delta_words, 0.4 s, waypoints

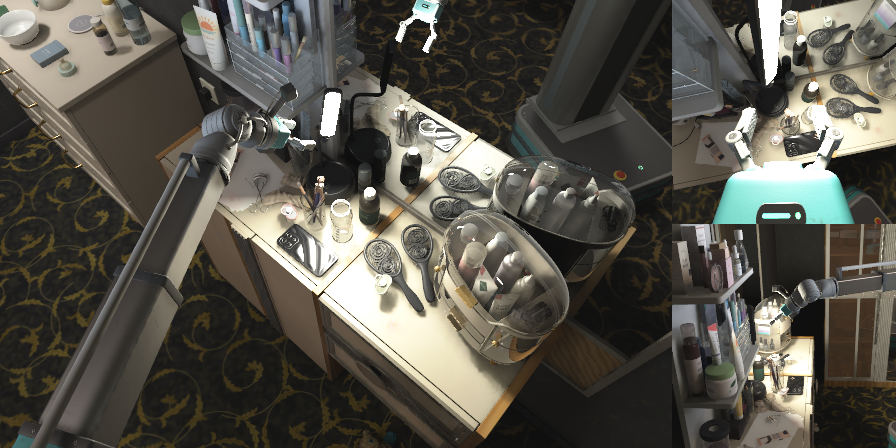R -102 793 709, 60 65 47, 61 0 -79, 60. Camera 1125, -3 85 53, 100 4 0

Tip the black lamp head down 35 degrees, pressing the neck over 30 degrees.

R right 27 up 25 away 48 tipaway 6 cw 27 tipright 7
